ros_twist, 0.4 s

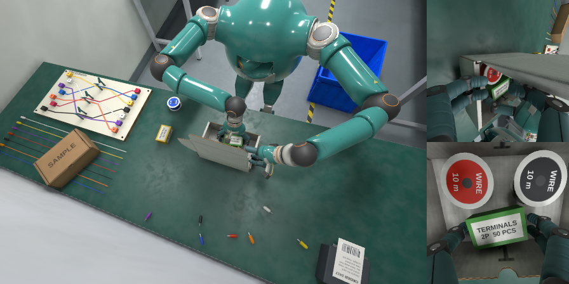R 493 9 20, 12 -1 -99, 1 -100 1, 100, tips 0 -59 146, 12 58 147, -12 58 147. L 568 89 93, 0 -70 -71, -1 -71 70, 30, tips 0 25 129, 12 -23 130, -12 -22 130. Base. Camera 814 133 824, -33 -24 -91, -35 93 -12

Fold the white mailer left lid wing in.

right_twist: {linear: {x: 0.000, y: 0.000, z: 0.000}, angular: {x: 0.00, y: 0.00, z: 0.00}}
right_gripper: {position: 0.101}
right_thumb: {thumb_x: 0.000, thumb_y: -0.001, thumb_z: -0.003}
right_index: {index_x: 0.000, index_y: 0.000, index_z: 0.000}
right_middle: {middle_x: 0.000, middle_y: 0.000, middle_z: 0.000}
left_twist: {linear: {x: 0.010, y: -0.012, z: 0.001}, angular: {x: 0.00, y: 0.00, z: 0.00}}
left_gripper: {position: 0.031}
left_thumb: {thumb_x: 0.000, thumb_y: 0.000, thumb_z: 0.000}
left_index: {index_x: 0.000, index_y: 0.000, index_z: 0.000}
left_middle: {middle_x: 0.000, middle_y: 0.000, middle_z: 0.000}
cmd_vel: {linear: {x: 0.000, y: 0.000}, angular: {z: 0.000}}
